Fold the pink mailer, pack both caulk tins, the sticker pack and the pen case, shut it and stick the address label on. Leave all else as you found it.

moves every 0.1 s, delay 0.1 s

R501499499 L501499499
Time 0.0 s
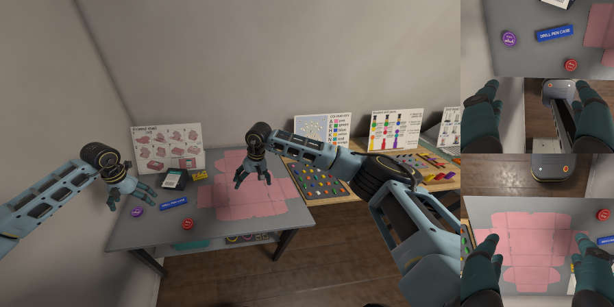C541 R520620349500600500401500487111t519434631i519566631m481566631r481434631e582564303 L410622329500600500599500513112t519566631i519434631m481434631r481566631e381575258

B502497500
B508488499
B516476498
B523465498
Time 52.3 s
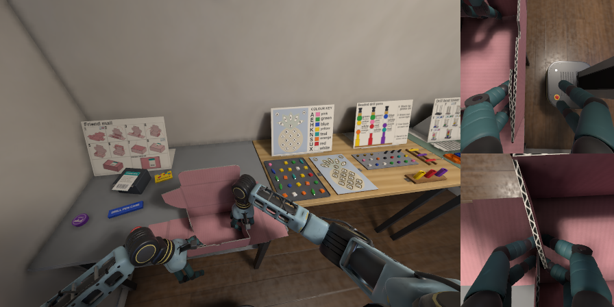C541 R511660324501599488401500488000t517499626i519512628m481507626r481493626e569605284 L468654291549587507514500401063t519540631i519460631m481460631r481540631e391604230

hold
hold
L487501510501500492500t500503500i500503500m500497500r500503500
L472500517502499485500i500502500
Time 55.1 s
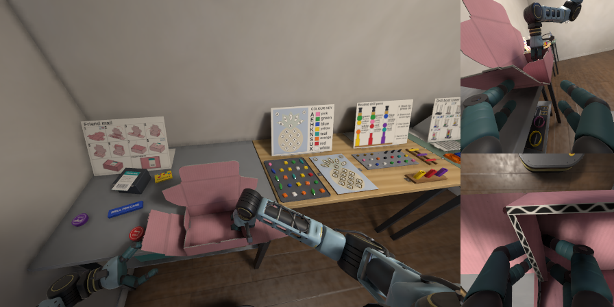C541 R510659324497599515401499488000t517500626i519512627m481507627r481493627e578607277 L430650294592510537531539413069t519543631i519458631m481457631r481543631e397606211

L504493519532511514500i500499500
L505492520533511513500
L510489520533512512500i500498500
L515486520532513511500
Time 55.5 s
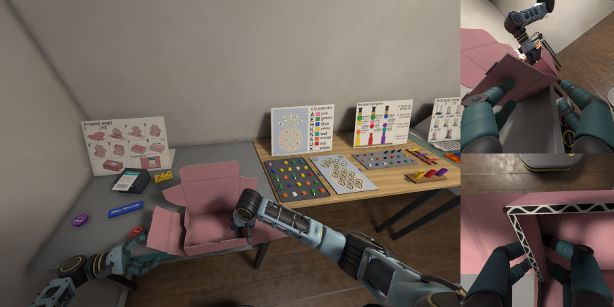C541 R510660324497599515401499488000t517500626i519512627m481507627r481493627e578607277 L431648300595511530514570430068t519543631i519458631m481457631r481543631e397608217

L519484521532514511500
L522483521531514511500
L529484522530513514500
L536487522527511518500
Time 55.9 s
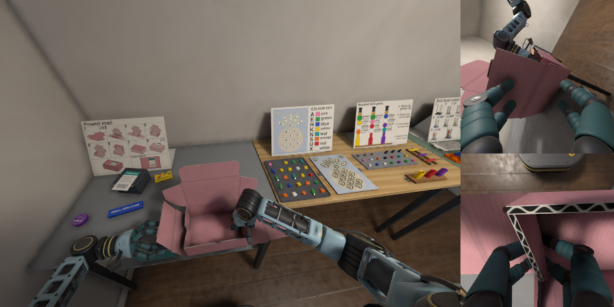C541 R510660324497599515401499488000t517500626i519512627m481507627r481493627e578607277 L438642307597514517493594465069t519543631i519457631m481457631r481543631e400610228

R500505500500501499500 L540492521522509524500e498498511
R500503501497501499500 L541496518515506528500
R500502501495501498500 L537501514507504532500
R500501501494500498500 L532506509500501534500
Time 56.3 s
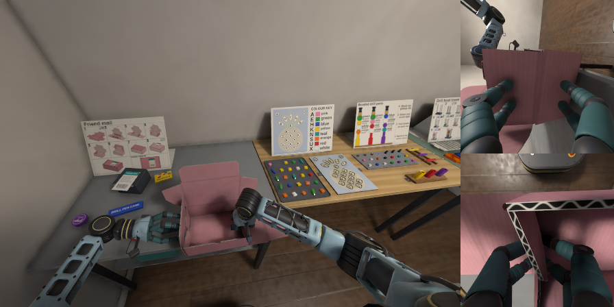C541 R510660324497599513401499488000t517500626i519512627m481507627r481493627e577607277 L450640313594533513468594490070t519543631i519456631m481457631r481543631e399610231

R500499501493500498500 L525512504496500536500i500501500
R500499501493500499500 L519515502495500534500
R499499500 L511512501497500525500
hold
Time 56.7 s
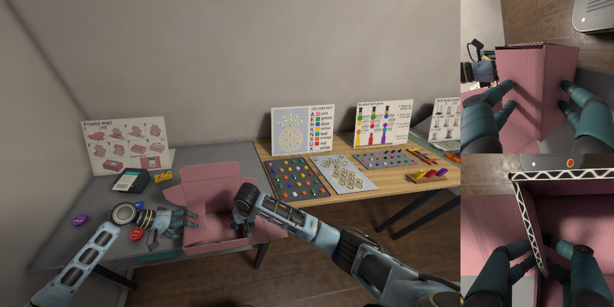C541 R511659324499600504401500488000t517500625i519513628m481507627r481493627e575606280 L459645315570571510430571489070t519543631i519457631m481457631r481543631e396606238

hold
Li500501500
hold
hold
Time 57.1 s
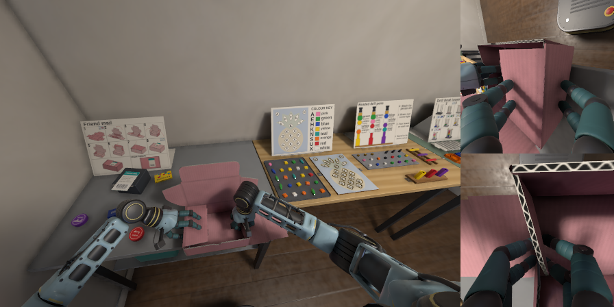C541 R510659324499600503401500488000t517500625i519513628m481507627r481493627e574606279 L460646315565576510425565489070t519543631i519457631m481457631r481543631e396606239

L501505499498500507500r500495500
L501508499497500514500m500501500r500499500
L501508500497499518500t500493500i500510500m500510500r500491500
R500500500 L500507499497500516500
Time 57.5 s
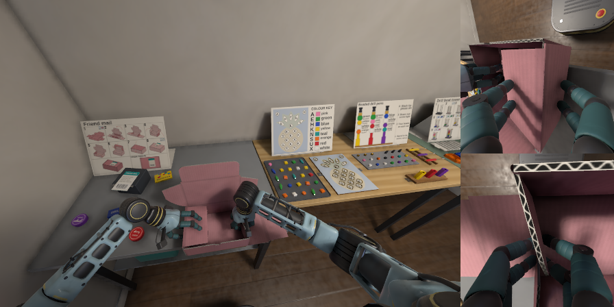C541 R510659323499600503401500488000t517500625i519513628m481507627r481493627e574606279 L460648315555583508418555488067t519542631i519458631m481458631r481540631e397606242

L500506499497500514500t500493500i500510500m500510500r500492500
L500505499498500513500t500494499i500509499m500509499r500491499
L500505499498500513500
L500504499498500512500
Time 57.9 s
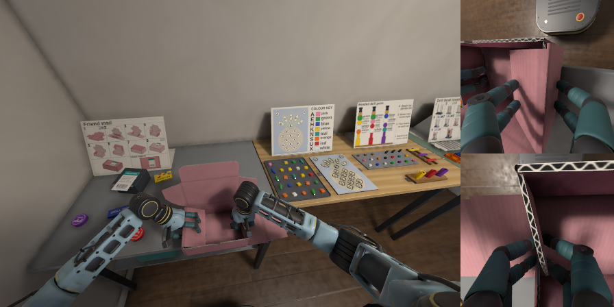C541 R510659324499600503401500488000t517500625i519513628m481507627r481493627e574606279 L459650315540591506410541486052t519535630i519466631m481466631r481534631e398605246

L499504499498500512500t500498500i500504500
L499504499498500512500r500497500
L499504499498500512500
L498504499498500511500t500494499i500508499m500508499r500493499
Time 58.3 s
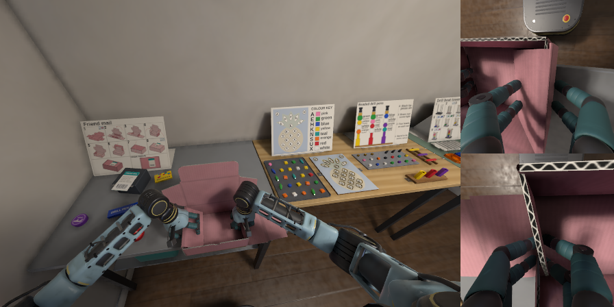C541 R510659324499600503401499488000t517500625i519513628m481507627r481493627e574606280 L458651315529596505405529486048t519533630i519469631m481469630r481531631e400605249

L498504499498500511500t500494500r500493499
Lt500494500i500508499m500508500r500493499
L499501499499500504500t500495500i500506499m500507500r500494499
Li500506499r500493499
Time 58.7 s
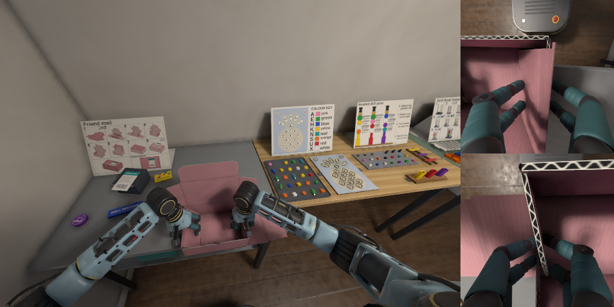C541 R510659324499600503401499488000t517500625i519513628m481507627r481493627e574606279 L458652315518598503403518485036t519527630i519475630m481475630r481526630e402605253

L500500499t500493499i500509498m500509498r500490498
Lt500492499i500510498m500511498r500489498
Lt500492498i500510498m500512497r500488497
L501499499t500491498i500510498m500512497r500486497
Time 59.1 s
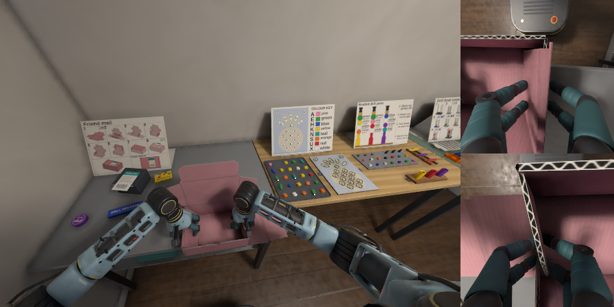C541 R510659324499600503401500488000t517500625i519513628m481507627r481493627e575606279 L457653315517598502403518485025t519522630i519481629m481481630r481522630e402605253

R500499498 L500500499500500505500t500490498i500510498m500511497r500485496
L500501499499500510500t500490498i500510498m500511497r500485496
R500499498 L500502499498500513500t500490498i500510497m500512496r500485495
R500500498 L499502499498500512500t500490497i500511496m500513495r500484494
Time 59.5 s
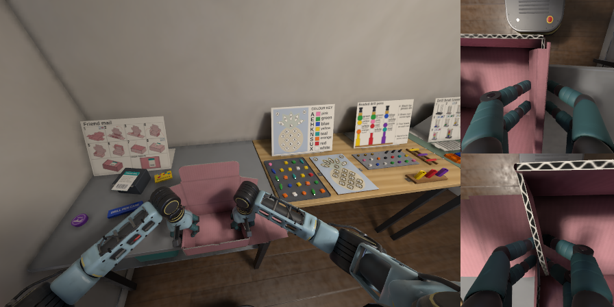C541 R510659323499600503401500488000t517500625i519513628m481507627r481493627e575606279 L457653315509600501402509485018t519519630i519485629m481484629r481518630e404605255

L497502498498500509500t500489496i500512495m500514494r500482493
R500500499499500500500 L496503498499500506500t500488495i500513495m500515494r500481492
L496502498
Lt500486495i500515495m500517494r500479491
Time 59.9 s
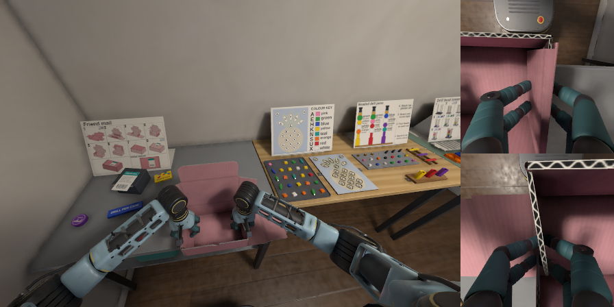C541 R510659323499600502401499488000t517500625i519513628m481507627r481493627e574606279 L456653315501600500401501485017t519519630i519485628m481485629r481518630e405605257

Lt500486494i500516494m500518493r500478490
L498501499t500485494i500517493m500519492r500476489
Lt500484493i500518492m500520491r500475488
L498500499t500483493i500519492m500521491
Li500520491m500523490r500473487
R500500499 L499500499t500482492i500521490m500523489r500472486
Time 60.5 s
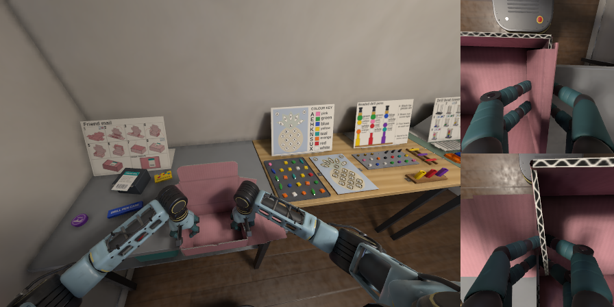C541 R510659323499600502401499488000t517500625i519513628m481507627r481493627e574606280 L455653315501600500401501485017t519519630i519485628m481485628r481518630e405604257

Lt500481491i500522489m500525488r500471484
Lt500480491i500523489m500526487r500470484
Li500524488r500469482
Lt500479490i500525488m500527486r500468482
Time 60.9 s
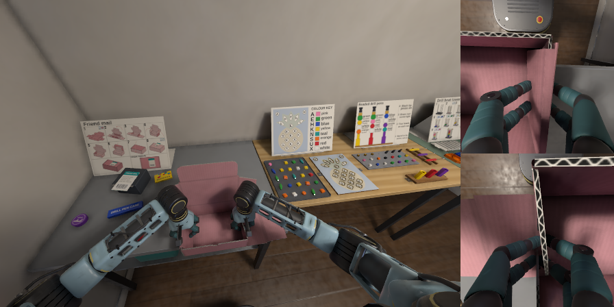C541 R510659323499600502401499488000t517500625i519513628m481507627r481493627e574606279 L455653315501600500401501485016t518518630i519486628m481485628r481517630e405604257

Li500526487m500528485r500468481
Lt500478489i500527486m500529484r500467480
Lt500477488i500527485m500530483r500466478
Lt500477488i500526486m500528484r500465478
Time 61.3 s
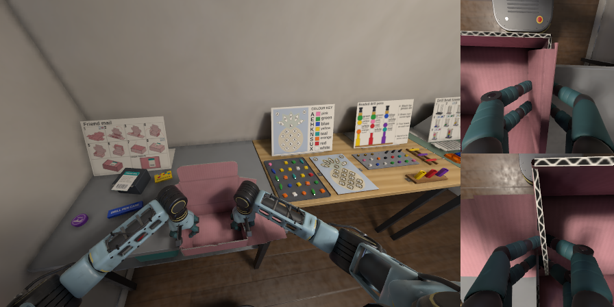C541 R510659323499600502401499488000t517500625i519513628m481507627r481493627e575606279 L455653315501600500401501485011t518517629i519490627m481489627r481516629e405604257

Lt500478489i500522488m500525486r500467478
R500500499 Li500524487m500526485
Li500524486m500527484
Li500525485m500528483
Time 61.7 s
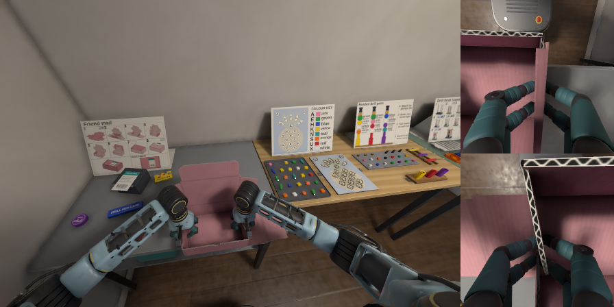C541 R511659323499600502401499488000t517500625i519513628m481507627r481493627e575606279 L455653315500600500401500485003t518512628i519493627m481492627r481511628e405604257

L501498499
hold
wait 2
L501502499
L501506499t500479488r500467476
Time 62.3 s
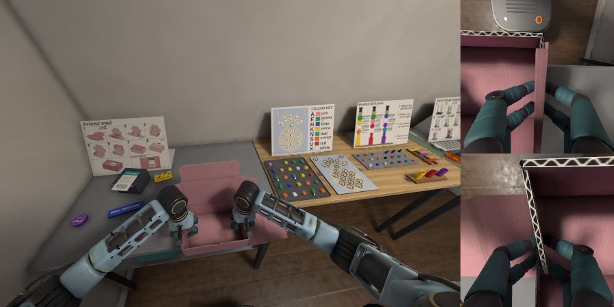C541 R511659323499600502401499488000t517500625i519513628m481507627r481493627e575606279 L455653314500600500401500485003t518512628i519493627m481492627r481511628e405604257

L501508499
L501510499
L501511500
Lt500480489i500528480m500529480r500468478
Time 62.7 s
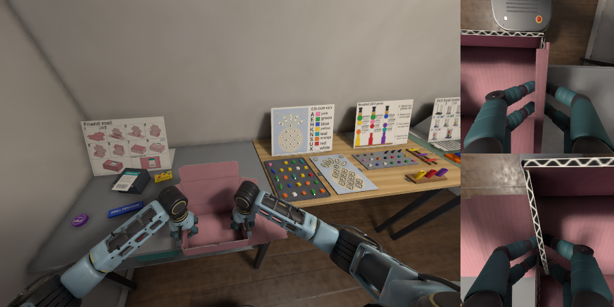C541 R510659323499600502401499488000t517500625i519513628m481507627r481493627e574606280 L455654315500600501401500485003t518512628i519493627m481492627r481511628e405605258

hold
hold
L501509499t500489495i500515492m500516492r500482491
L501506499t500499500i500499500m500499500r500499500
L500503499t500502500i500497500m500498500r500502500
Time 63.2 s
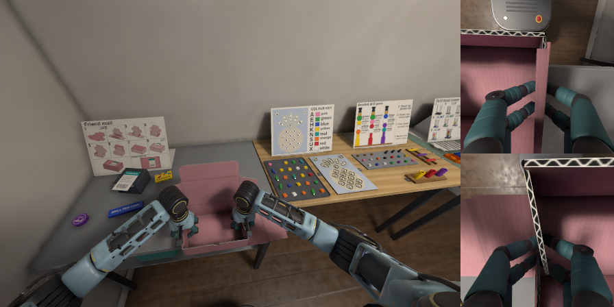C541 R510659324499600502401499488000t517500625i519513628m481507627r481493627e574606280 L455654316500600501401500485003t518513628i519493627m481492627r481512628e405605258

L500497499t500503500i500496500m500496500r500503500
L500479500t500511501i500486502m500486502r500511501
R500500499501501500500 L500459501t500521502i500478503m500475503r500521501
L500446501t500519502i500480503m500479503r500519501e494485516
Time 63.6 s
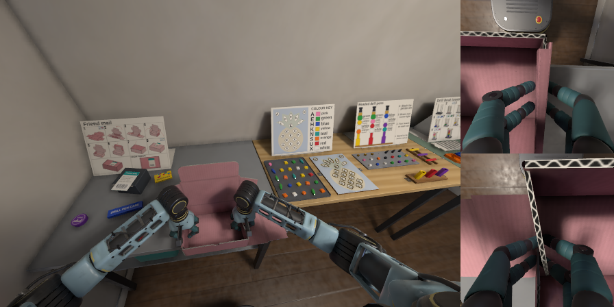C541 R510659323499600502401499488000t517500625i519513628m481507627r481493627e575606279 L455651315500600500401500485019t518520629i519485628m481484628r481518629e405603258

L504446502t500510502i500486503m500487502r500512502e491476524
R500499499 L520462505502501501500t500502501e498473531
L537482509504501501500r500501501e511479533
L546505510505501501500i500498500e523492526
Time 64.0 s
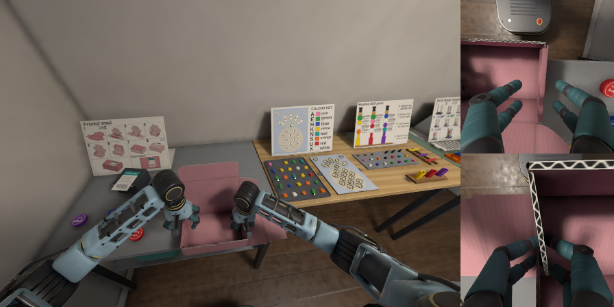C541 R510659323499600503401499489000t517500625i519513628m481507627r481493627e575606279 L459635316500600502401500485050t518534631i519468631m481467631r481534631e404596267

L545522509506502501500
L532541505507502501500
L518555500508502500500
R500500499 L507555498507501500500m500499500
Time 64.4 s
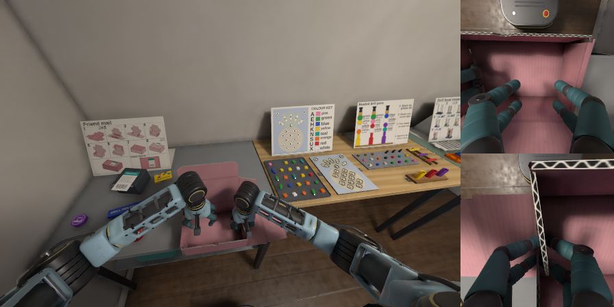C541 R510659323499600503401499489000t517501625i519513628m481507627r481493627e574606279 L472644319498600509401499487051t518534631i519467631m481467631r481534631e411598270

L502546497e505516485
L500534498
L500526499
L500516499
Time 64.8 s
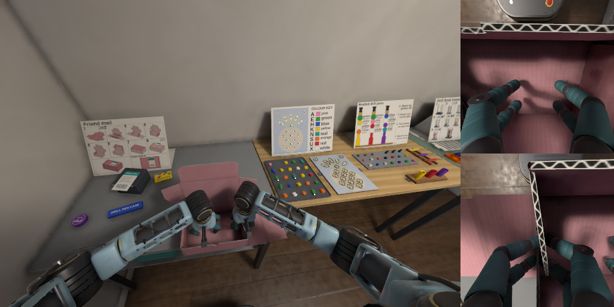C541 R510659323499600503401499489000t517501625i519513628m481507627r481493627e575606279 L474658319498599513401500488051t518534631i519466631m481467631r481534631e413602267

L499512499501500500500
Li500499501
Lt500498501
Li500498502
hold
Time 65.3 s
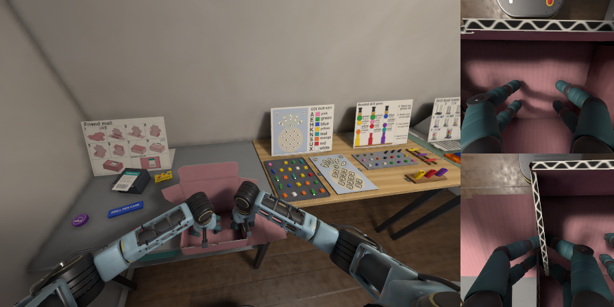C541 R510659324499600503401499489000t517501625i519513628m481507628r481493627e574606280 L474659320498599513401500488051t518535630i519468630m481467631r481534631e414603267

R500499500t500510493i500489496m500493497r500507497 Lt500497501
R500497500t500501500i500501500m500501500r500499500
R500496500t500498500i500502500m500502500r500498500 Lt500497501i500497502
R499494500t500496500i500504500m500504500r500496500 Lt500497502
R499484499t501484502i500511501m500512501r500488501 Li500497503
R498467497t501466504i500526502m500525503r500475503 Lt501496501
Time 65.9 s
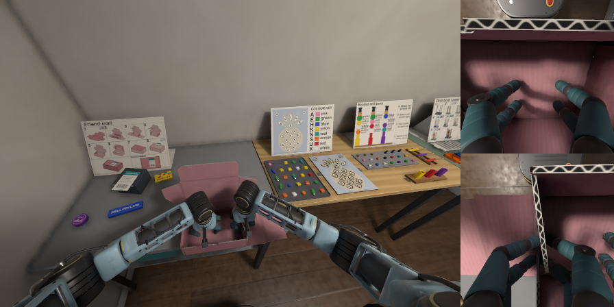C541 R510658324499600503401499489003t517497626i519517628m481510628r481490628e574606281 L474659320498599513401500488051t518534631i519467631m481467631r481534631e414603268

R500454495498502501500t501465505i500529503m500529503r500470503 Lt501496501
R504449493495505504500t501474503i500520502m500523502
R511458491490512507500i500507500m500514500r500486500e518488505
R520474489485518512500m500507500e532484500 L499513499i500496501
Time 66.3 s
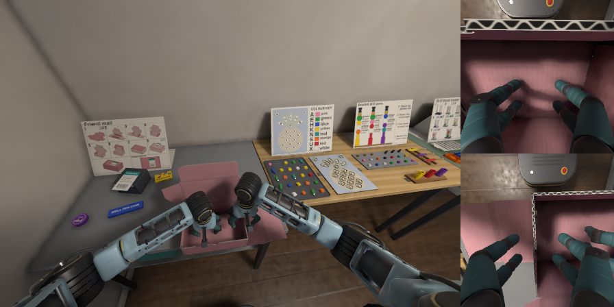C541 R511643322496600500400496492066t518461631i519543631m481538631r481462631e577603283 L474659320499599513401500488051t519534632i519467632m481467631r481534631e414603268

R526488489481523515500t500498500i500499500r500497500e539487490
R530495488479526517500
R530498488479527517500 Lt500496500
R529499487479527517500
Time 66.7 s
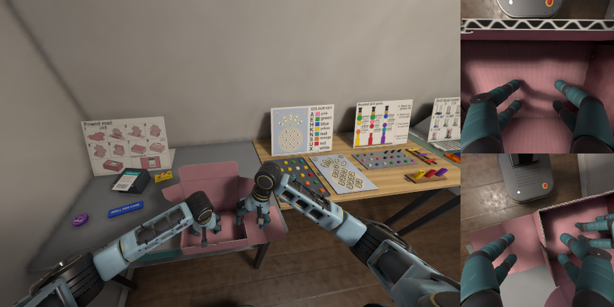C541 R519638317476596484404480521068t518458631i519543631m481542631r481458631e590600276 L474659320498599513401500488051t519534632i519467631m481467631r481534631e413603268

R528501487479526517500
R527503486479526517500
R525505485479526517500
R523507484479526517500e519500456 Lt500496500
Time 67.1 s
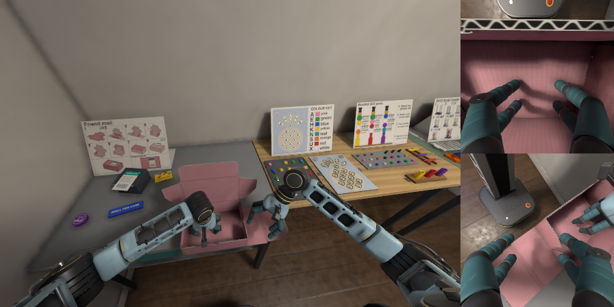C541 R527637312454585474419471551068t518458631i519543631m481543631r481457631e598599267 L474659320498599513401500488051t519534631i519467631m481467631r481534631e413603268

R522509482479526517500e514502453 Li500496501
R520511481479526517500
R518513480479527517500
R517515479479527517500
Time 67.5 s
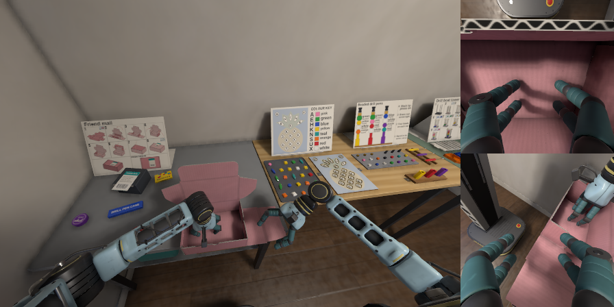C541 R534640305427563475450474582068t518458631i519542631m481543631r481457631e604599247 L474659320499599513401500488051t519534631i519467631m481467631r481534631e413603268

R516516479479526517500
R515516478480526517500
R514517478480526517500
R513519478479526517500
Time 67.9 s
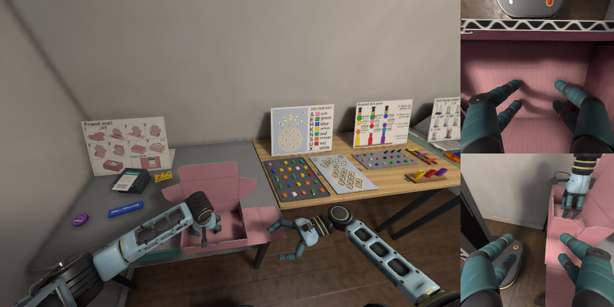C541 R539644298410541489483489598068t518458631i519542631m481543631r481457631e602600231 L473659320498599513401500488051t519534631i519467631m481467631r481534631e413603268

R512522479479526517500
R511527480479526517500
R509536484480526516500
R506550490481525516500
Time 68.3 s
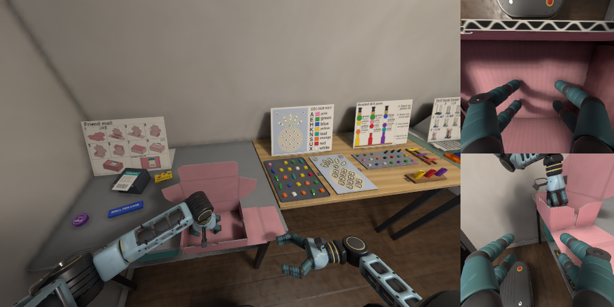C541 R544652292403521511514513598068t518458631i519542631m481543631r481457631e595603219 L473659320498599513401500488051t518534631i519467631m481467631r481534631e413603268

R501552504484521513500 Lt500495500i500495501
R495542522489514509500
R493520533494507504500
R495495533
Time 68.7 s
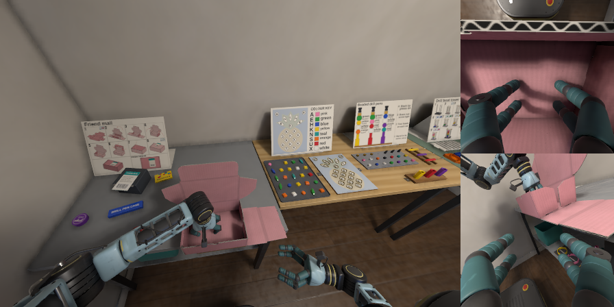C541 R545666293405510529531532590068t518458631i519542631m481543631r481457631e587609221 L473659320498599513401500488051t518534631i519466631m481467631r481534631e413603268

R498475524503499498500
R500463513511494496500
R500462508520490494500 Li500496502
R498470508527487493500
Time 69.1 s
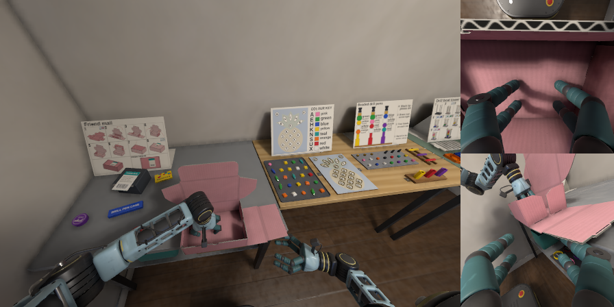C541 R543659302405510528530527592068t518458631i519542631m481543631r481457631e589609224 L473659320498599513401500488051t518533631i519466631m481467631r481534631e413603268

R497479512532487494500i500501500
R495486514534488494500
R494490516535489495500
R493492517535489495500e498505522 Lt501496501
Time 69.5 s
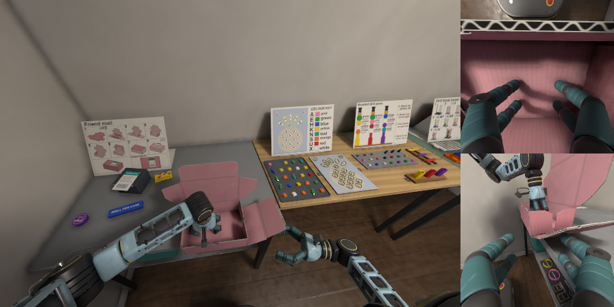C541 R542652305402510518517489598068t518458631i519542631m481543631r481457631e589611229 L473659320499599513401500488051t518534631i519467631m481467631r481534631e413603268

R493493518535489496500
R492494519536489496500
R491494520536489496500i500501499
R489493520535489496500
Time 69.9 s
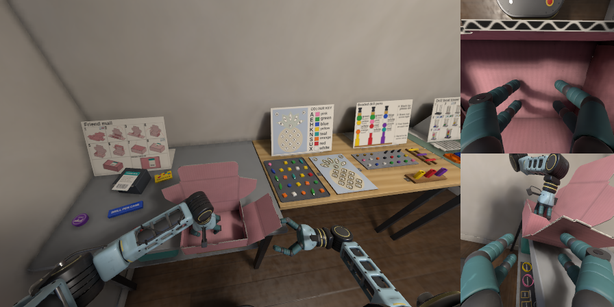C541 R540649311401510509503448586068t518458631i519542631m481543631r481457631e587613238 L473659320498599513401500488051t519534631i519467631m481467631r481534631e413603268

R487491519535488497500 Lt500495500
R483488518535487498500i500502500e497501526
R478485517535486499500e497500527
R475484517534486500500
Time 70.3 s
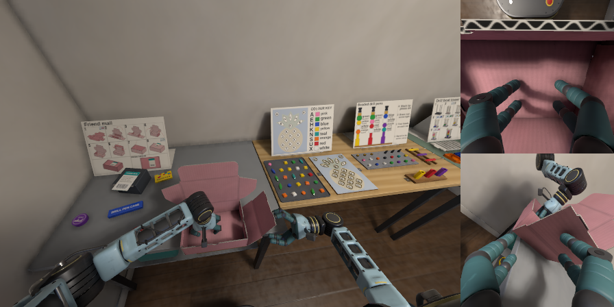C541 R536646317401511499490418556068t518458631i519542631m481543631r481457631e586613247 L473659320498599513401500488051t519534631i519467631m481467631r481534631e413603268

R470484516533486498500i500502500
R463486515532488493500
R457489512530491487500
R454493509526493481500
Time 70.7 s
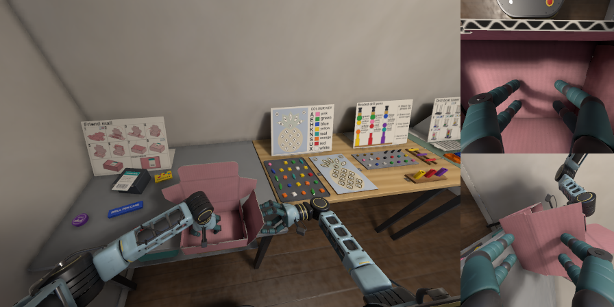C541 R527641321402517489481404522069t518458631i519543631m481543631r481457631e584614253 L473659320498599513401500488051t519534631i519467631m481467631r481534631e413603268

R456498506520495475500i500501501
R462504502513497469500i500500501 Li500495501
R470510500509499466500i500499501 Lt500495500
R478515498506500464500i500498500
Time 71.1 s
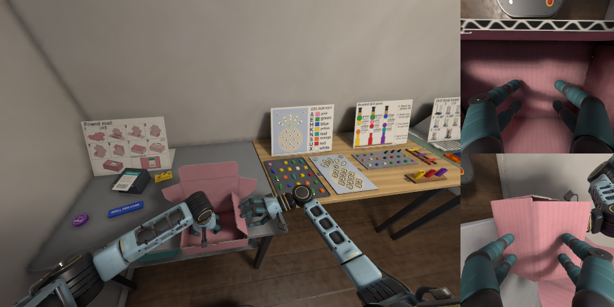C541 R511641323414550489450413495070t518458631i519544631m481542631r481458631e583613258 L473659320498599513401500488051t519534631i519467631m481467631r481534631e413603268

R485514499504500470500m500501500
R492510500503501481500 Li500495502
hold
R499503501500500497500
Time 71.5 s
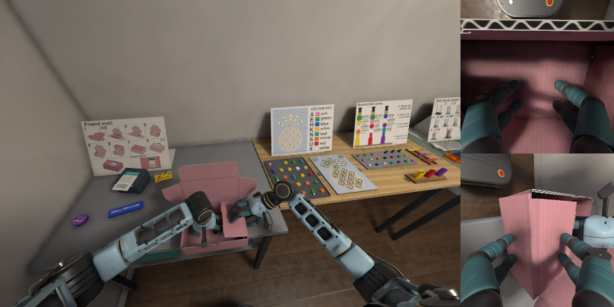C541 R507646323434575493426433491069t518457631i519543631m481543631r481457631e583611263 L474659320498599513401500488051t519533631i519466631m481467631r481534631e413603268

hold
hold
Rt500500499
R500502500500500499500t500504499r500505500
